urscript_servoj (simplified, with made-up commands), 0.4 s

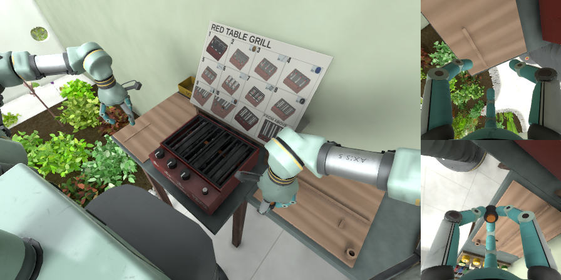R joints 111 40 -122 127 -110 78 -109, 390 -182 108, 0 -1 -100, 98 -18 0, 20, tips 0 -18 146, 16 9 146, -15 9 146. L joints 118 72 -122 111 -114 98 -90, 411 419 140, 0 0 -100, -11 -99 0, 74, tips 0 45 147, 39 -22 146, -39 -23 146. Torso joints 399. Base. Camera 117 -200 676, 51 39 -77, 54 -84 -7
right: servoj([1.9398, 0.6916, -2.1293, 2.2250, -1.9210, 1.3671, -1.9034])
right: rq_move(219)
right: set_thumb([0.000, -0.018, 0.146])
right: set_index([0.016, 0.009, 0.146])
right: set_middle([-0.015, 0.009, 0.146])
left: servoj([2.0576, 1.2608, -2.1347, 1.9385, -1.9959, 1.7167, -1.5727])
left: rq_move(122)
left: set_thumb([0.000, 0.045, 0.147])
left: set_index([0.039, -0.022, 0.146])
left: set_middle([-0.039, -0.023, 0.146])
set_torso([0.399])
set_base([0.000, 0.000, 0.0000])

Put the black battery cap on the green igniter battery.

right: servoj([1.9574, 0.3379, -2.0131, 2.2351, -1.8278, 1.3148, -2.3990])
right: rq_move(246)
right: set_thumb([0.000, -0.006, 0.139])
right: set_index([0.000, 0.000, 0.137])
right: set_middle([0.001, -0.001, 0.136])
left: set_index([0.040, -0.022, 0.147])
left: set_middle([-0.038, -0.022, 0.146])
set_base([0.000, 0.000, -0.0005])
